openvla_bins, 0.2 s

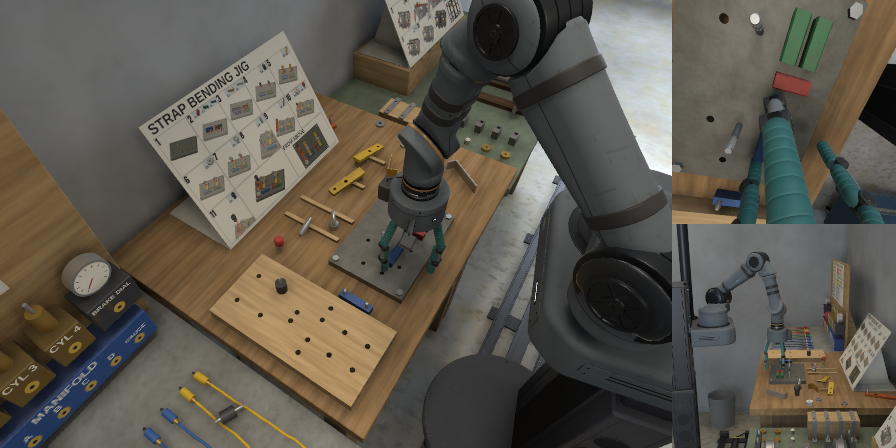R 145 66 863, 2 64 77, 90 -35 26, 90. Base. Camera 741, -2 -63 -77

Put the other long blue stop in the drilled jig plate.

128 120 118 128 128 128 179 128 128 128
